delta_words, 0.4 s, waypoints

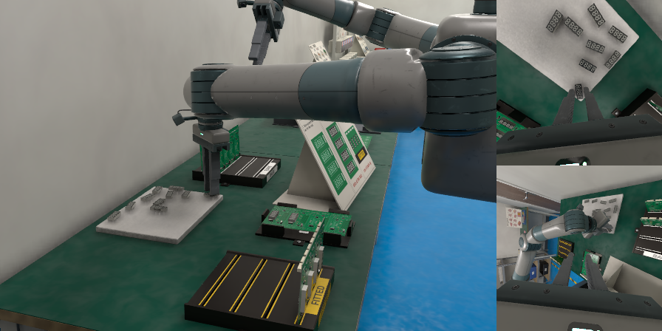R 20 149 1366, -22 71 -67, 22 71 67, 30. L -94 476 1290, 1 100 0, -49 0 87, 24. Base. Camera 516, 0 30 95, 100 -1 0

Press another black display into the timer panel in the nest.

R right 0 L down 6 tipaway 0 B500500500
